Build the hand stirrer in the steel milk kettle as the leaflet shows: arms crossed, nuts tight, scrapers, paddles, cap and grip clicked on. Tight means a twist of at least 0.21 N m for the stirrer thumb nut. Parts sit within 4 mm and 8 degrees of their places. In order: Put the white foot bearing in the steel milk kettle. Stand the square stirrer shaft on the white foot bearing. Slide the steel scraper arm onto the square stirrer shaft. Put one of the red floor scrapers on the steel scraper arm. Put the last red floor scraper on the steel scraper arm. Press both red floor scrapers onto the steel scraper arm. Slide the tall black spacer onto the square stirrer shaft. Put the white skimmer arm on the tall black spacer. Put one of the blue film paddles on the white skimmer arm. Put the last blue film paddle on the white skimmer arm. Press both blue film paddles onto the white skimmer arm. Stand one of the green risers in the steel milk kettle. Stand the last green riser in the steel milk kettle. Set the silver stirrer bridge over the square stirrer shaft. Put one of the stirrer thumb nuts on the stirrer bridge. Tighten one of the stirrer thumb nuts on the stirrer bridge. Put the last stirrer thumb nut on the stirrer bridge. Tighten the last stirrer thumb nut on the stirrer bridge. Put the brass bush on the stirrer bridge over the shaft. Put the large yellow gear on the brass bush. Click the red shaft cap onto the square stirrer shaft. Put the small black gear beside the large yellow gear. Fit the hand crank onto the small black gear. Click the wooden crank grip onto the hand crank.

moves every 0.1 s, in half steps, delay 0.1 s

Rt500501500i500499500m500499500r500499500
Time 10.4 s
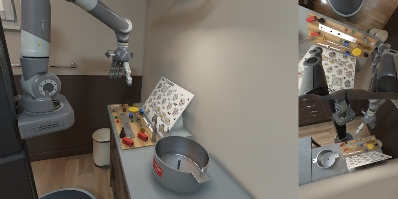C521 R468558484500600500440500580152t500408676i530590678m500590678r470590678e401458418

R497510510t500509500i500491500m500491500r500491500
R491526527t500512500i500488500m500488500r500488500
R484540541t500511499i500489499m500489499r500489499
R483550551500498500500t500508499i500490499m500490499r500490499
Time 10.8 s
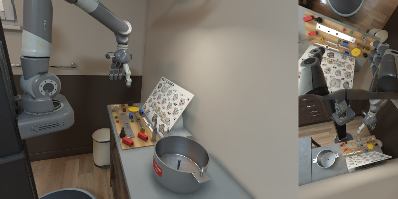C521 R466564489500600500440500580136t500419676i530578678m500578678r470578678e403458422

R482554555500496500500t500507500i500489500m500489500r500489500
R480554556502492501500t500506500i500488500m500488500r500488500
R480554556503492499500t500507500i500488500m500488500r500488500
R482552555503492499500t500507499i500488500m500488500r500488500
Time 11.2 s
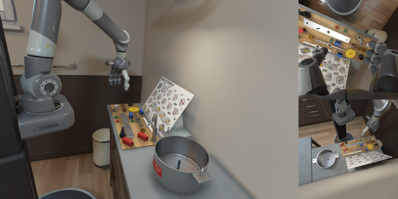C521 R463574500500600499437500578117t500426676i530566678m500566678r470566678e407460430

R482552555502490501500t500508499i500488500m500488500r500488500
R482554555502490501500t500509500i500488500m500488500r500488500
R480556556504490501500t500510500i500488500m500488500r500488500
R480554556504490499500t500511500i500488500m500488500r500488500
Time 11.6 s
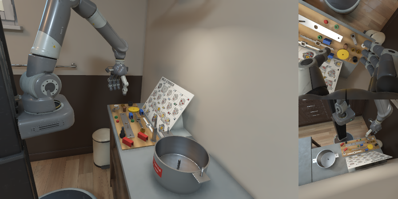C521 R458588514499600500431499572090t500436676i530549678m500549678r470549678e413465445

R482554555503492499500t500511500i500488500m500488500r500488500
R482554555502492501500t500511500i500488500m500488500r500488500
R482554555502492501500t500510500i500488500m500488500r500488500
R483554553502492501500t500512500i500488500m500488500r500488500
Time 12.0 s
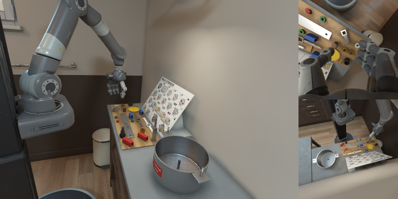C521 R454600526499600500427499568063t500448676i530535678m500535678r470535678e417471457

R481556553502492501500t500512500i500488500m500488500r500488500
R481558551t500512500i500488500m500488500r500488500
R488552538t500512500i500495500m500495500r500495500
R493544521t500512500i500495500m500495500r500495500
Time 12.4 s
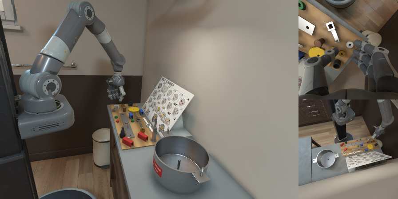C521 R451612537499600500424499565037t500461676i530522678m500522678r470522678e420479468

R498528508t500513500
R499510504t500513500
Rt500503499i500497499m500497499r500497499
Rt500507497i500495498m500495498r500495498
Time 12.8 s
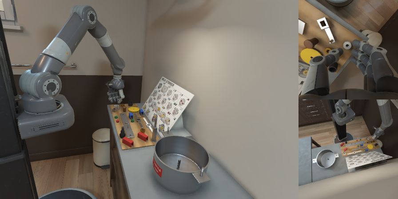C521 R450616538499600501424498565021t500474676i530519678m500519678r470519678e421481470

Rt500503500i500503500m500499500r500499500
Ri500507500
Rm500502501r500502501
Ri500507500
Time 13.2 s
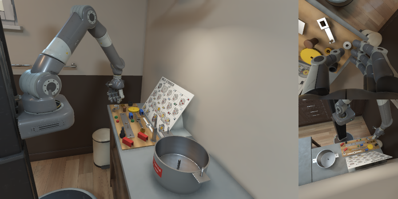C521 R450616538499600501424498565017t500477676i530523677m500518678r470518678e421481470

Ri500508500
Ri500508501
Ri500509501
hold
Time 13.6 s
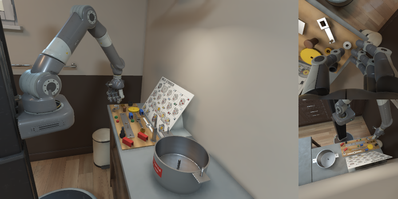C521 R450616538499600501424498565018t500477676i530532678m500518678r470518678e421481470

hold
Ri500502500
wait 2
R501516498
R499534497e499514516
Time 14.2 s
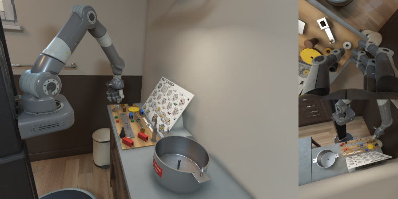C521 R450616538499600501424498565018t500477676i530536678m500518678r470518678e421481470

R498536499
R498528499
R501516498
Rt500498501
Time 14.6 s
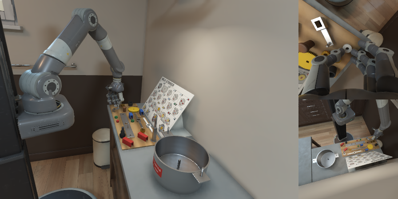C521 R450622538499600501424499565017t500479675i530536678m500519678r470518678e421484473

Rt500497501
Rt500496502m500499500
Rt500495502m500498500
R500506500t500495503
R500502500t500495503m500498500
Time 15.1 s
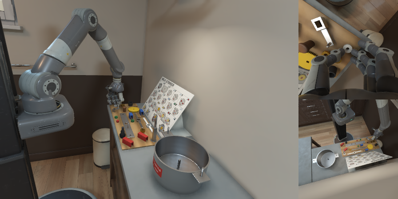C521 R450622538499600501424499565017t500478675i530536678m500519678r470518678e421484473

hold
Rt500503499m500501500
Rt500505497
Rt500507496
Rt500513498m500492499
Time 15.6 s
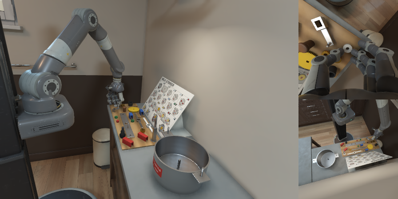C521 R450622538499600501424499565019t500477676i530536678m500520678r470518678e421484473

Rt500509500m500488496
hold
hold
Rm500491496
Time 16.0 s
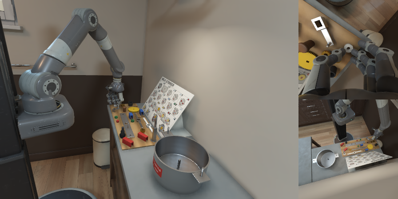C521 R450622538499600501424498565014t500481677i530536678m500518678r470518678e421484473

Rt500505499m500493498
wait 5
R501504498
hold
hold
Rt500511498m500490497
Rt500513497
Rt500513497
Rt500515496
Rt500515495
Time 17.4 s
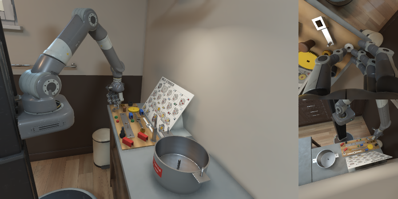C521 R450622538499600501424498565010t500485677i530536678m500519678r470518678e421484473

R498508499500500500500
hold
hold
hold
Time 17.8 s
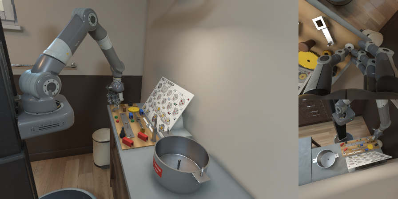C521 R450622538499600501424499565006t500490676i530536678m500520679r470518678e421484473

R499486497
R502462492
R517442474t500493501
R531436449
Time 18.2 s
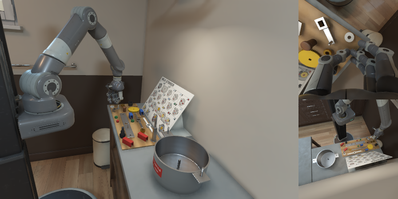C521 R451616537499600501424498565000t500495674i530536678m500514677r470518678e420480468

R546444429t500493502
R534470448t500497501
R513492481
hold
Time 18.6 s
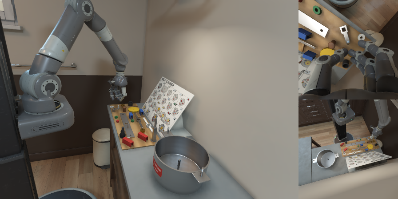C521 R458607525499600502424498565000t500488676i530536678m500509675r470518678e421474459

R499500502500500500500t500494500i500492500m500509503
R491498501500494500500t500491500i500483500m500510503r500501500
R480498504500486500500
R472502510500468500500
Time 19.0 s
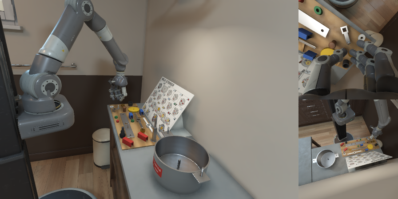C521 R457607526499600502422498563012t500482676i530526679m500517678r470519678e420474459

R472506510500450500500
R474510508500440500500
R474510508500436500500
R474510510500434500500
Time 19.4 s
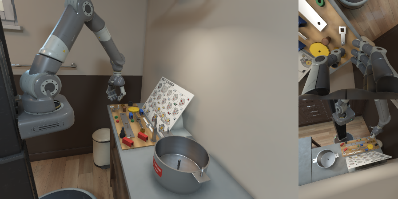C521 R450608528498600501404498528017t500479676i530519678m500519678r470519678e422474459

R472510510500436500500
R474510508500438500500
R474510508500442500500
R477516507500460500500
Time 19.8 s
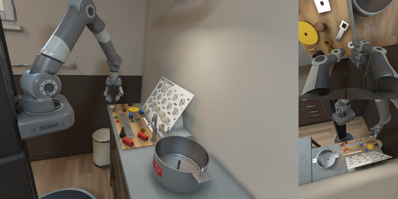C521 R445610530498600500402498480017t500479676i530519678m500519678r470519678e424475460

R484524505500482500500
R493520502500494500500
hold
hold
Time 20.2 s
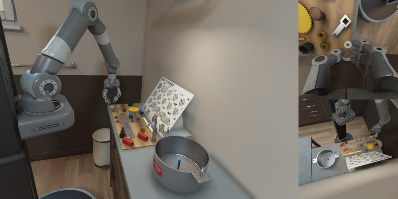C521 R442614531499600499406498466017t500479676i530519678m500519678r470519678e425477462

R500500500
Rt500499500i500505500m500499500r500499500
Ri500505499
Ri500506499
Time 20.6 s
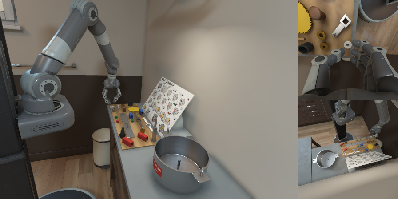C521 R442614531499600500406498466017t500478676i530522678m500519678r470519678e425477462

Ri500507500
Ri500508500
Ri500508500
Ri500508500
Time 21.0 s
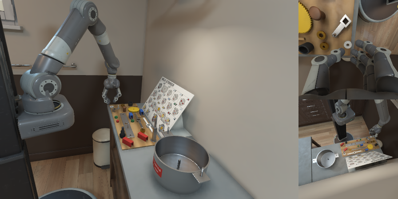C521 R442614531499600500406498466017t500478676i530531678m500518678r470518678e425477462

hold
hold
hold
R500516500
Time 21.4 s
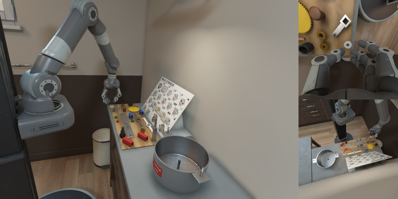C521 R442614531499600500406498466017t500478676i530536678m500518678r470518678e425477462

R500534500
R502538501
R500528500
R500516500
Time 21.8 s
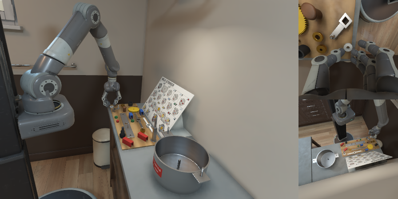C521 R442621531498600499406498466017t500478676i530536678m500518678r470518678e427480466

Re494502506
Rt500499500m500501500
hold
Rt500510500m500491498
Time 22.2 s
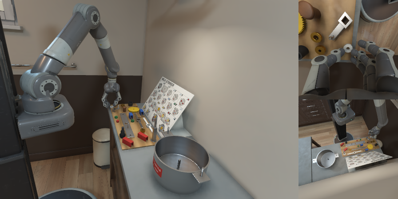C521 R442622531499600499406498466017t500478676i530536678m500518678r470518678e426481466

Rt500508501m500489496
hold
Rt500504500m500493497
Rm500492497
hold
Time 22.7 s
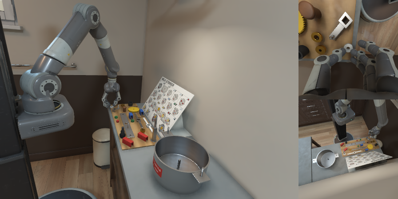C521 R442622531499600500406499466012t500481678i530536678m500516678r470518678e426480466

Rm500492497
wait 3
R499502497
R499500497
hold
hold
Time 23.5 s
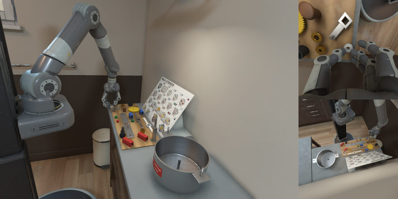C521 R442621531499600500406499466012t500481678i530536678m500516678r470518678e426480466

Rt500509497m500490497
Rt500514495m500489496
Rt500518493
Rt500517493m500490496
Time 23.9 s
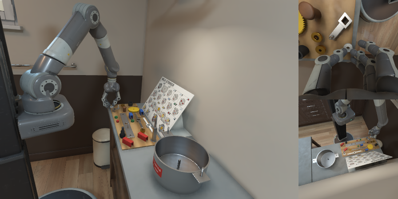C521 R442621531499600500406499466006t500487676i530536678m500516678r470518678e426480466

Rt500516493
R500502500
Rt500512494
hold
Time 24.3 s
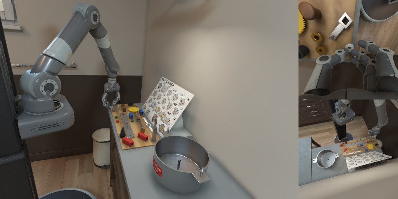C521 R442621531499600500406499466006t500490675i530536678m500519679r470518678e426480466

hold
R510500503
R519498506
R525494508
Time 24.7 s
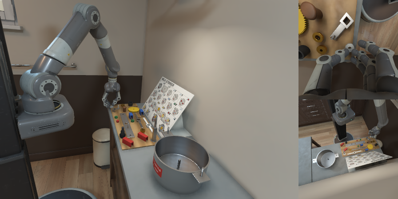C521 R444621532499600500406498466006t500491674i530536678m500520679r470518678e427481466

R523490507
R518484508
R513482506
R508488502
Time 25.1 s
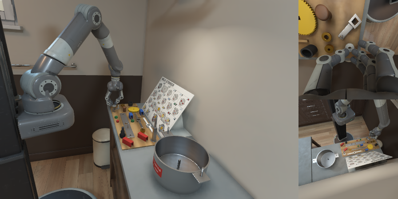C521 R448619533498600499406498466006t500491674i530536678m500520679r470518678e428481466

hold
hold
hold
R501478498
R504456495
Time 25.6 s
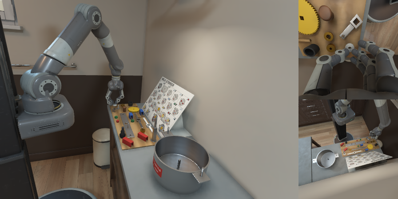C521 R449616533498600499406498466006t500491674i530536678m500520679r470518678e428480464

R512444475
R522446451
R535452423500502500500
R544460405499506502500
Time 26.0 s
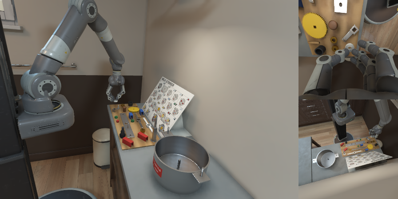C521 R453604523499600500406499467006t500491674i530536678m500520679r470518678e425472453

R549470396497514501500
R549478394497520501500
R550482392497526501500
R550484392497530501500
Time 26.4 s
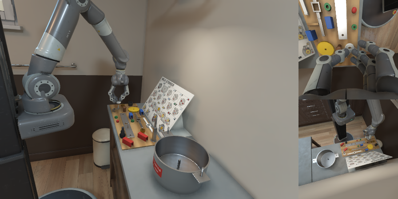C521 R464599500498600500402498480006t500491674i530536678m500520679r470518678e422465438

R550484392499532502500
R552486393499532502500
R554486393497532503500
R555486396497534503500
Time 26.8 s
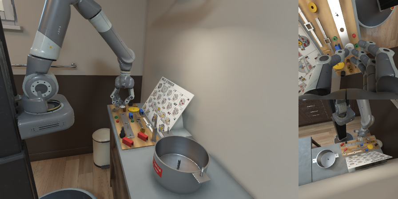C521 R475595476497600501400497505006t500491674i530536678m500520679r470518678e419462428

R559486397497534501500
R561484398499532502500
R564484401499532502500
R568486402497534501500
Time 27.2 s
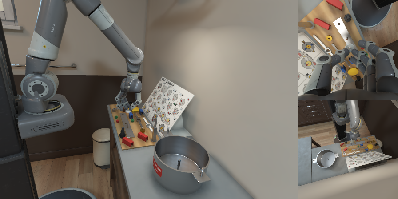C521 R486592455495600502404495527006t500491674i530536678m500520679r470518678e419461423

R571486403497534501500
R573486406499532502500
R574486408500532500500e537512495
R576486409500532500500
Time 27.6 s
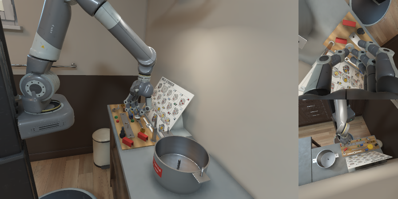C521 R504589431494600503416493553006t500491674i530536678m500520679r470518678e427463419

R577486412500532500500
R581486413500534500500
R583486413499534502500
R582488415499532502500
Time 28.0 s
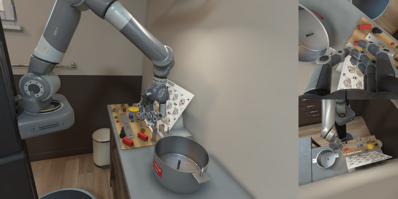C521 R521585412494600505432492573006t500491674i530536678m500520679r470518678e439469416

R582494415500526500500
R581498413501522498500
R580510415501514498500
R577526420499508497500
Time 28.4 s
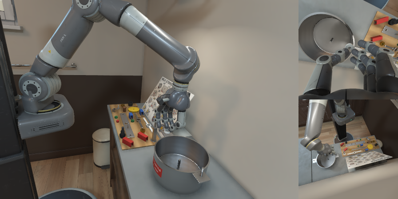C521 R539585393494600507445491583006t500491674i530536678m500520679r470518678e455478410

R561548434
R545562454
R522560478e534536492
R506548496e518520502
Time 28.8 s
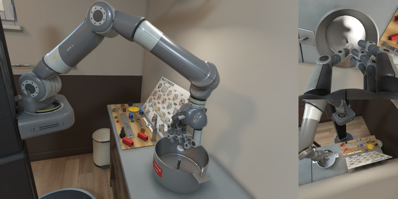C521 R549597381494600507447491584006t500491674i530536678m500520679r470518678e466490405

R499526502
hold
hold
hold
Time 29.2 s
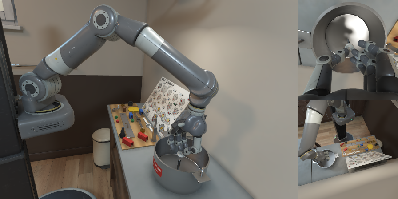C521 R549600381495600506446492584006t500491674i530536678m500520679r470518678e467491405

hold
hold
R499510502
R499522504497500501500
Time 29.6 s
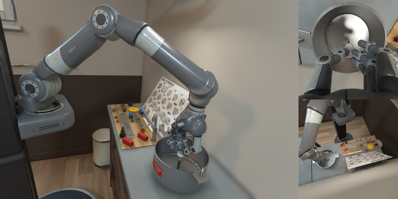C521 R549601382495600506446492584006t500491674i530536678m500520679r470518678e467491406

R501526504
R501524503
R498522499
R498518499
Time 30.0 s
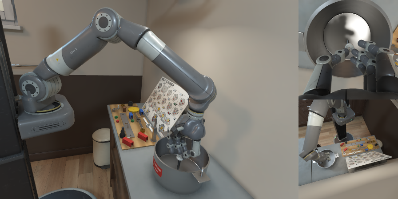C521 R549607382495600505446493584006t500491674i530536678m500520679r470518678e469493406

R500514500
R500514500
hold
hold
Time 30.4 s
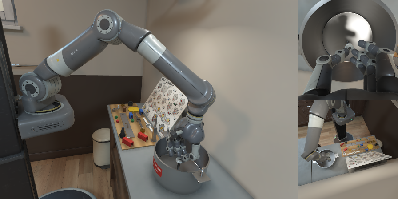C521 R549609382495600505446493584006t500491674i530536678m500520679r470518678e470494406

hold
R499518502
R500538500
R500546500
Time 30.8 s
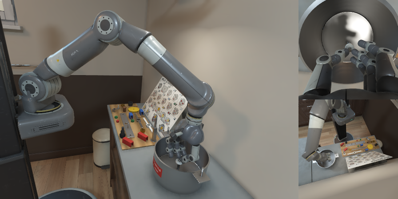C521 R549613382495600505446493584006t500491674i530536678m500520679r470518678e471496405

R497542501
R497534501
R498526499
hold
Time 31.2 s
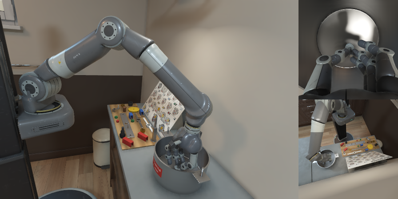C521 R549621382494600505446493584006t500491674i530536678m500520679r470518678e474499405

hold
R499500502
hold
Rt500497501m500489496
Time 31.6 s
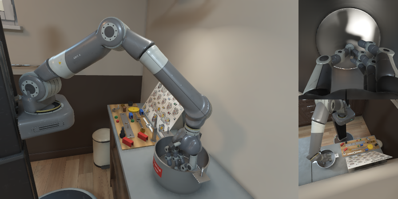C521 R549622382495600505446493584006t500491674i530536678m500520679r470518678e474499405

Rt500499501m500496499
Rt500499500i500501500m500501500r500501500
Rt500500499i500503500m500505501r500503500
Rt500498499i500504500m500506500r500504500
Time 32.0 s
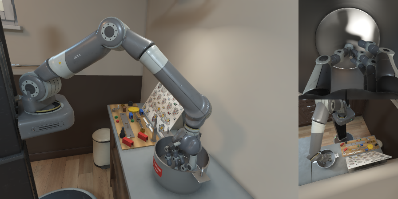C521 R549622382495600505446493584008t500489675i530537678m500520679r470519678e474499405

Rt500496499i500505500m500506500r500505500
Rt500484501i500507500m500507499r500507500
Rt500484501i500504500m500505499
Rt500487501i500500501m500502499
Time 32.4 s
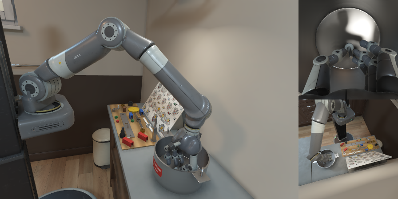C521 R549622382495600505446493584026t500478675i530543678m500527678r470526678e474499405

Rt500493501i500496500
R500496500i500494500
R500480500i500493500
R500460500i500493500
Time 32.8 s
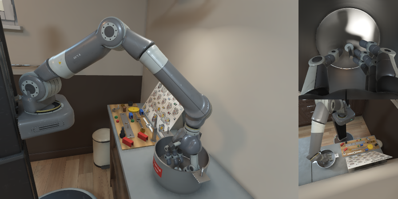C521 R549620382495600505446493584033t500471676i530538678m500528678r470527678e473498405

R498440499t500499500i500493500
R498428499i500493500e479470512
R496414507500512500500i500494500
R491408520498530499500
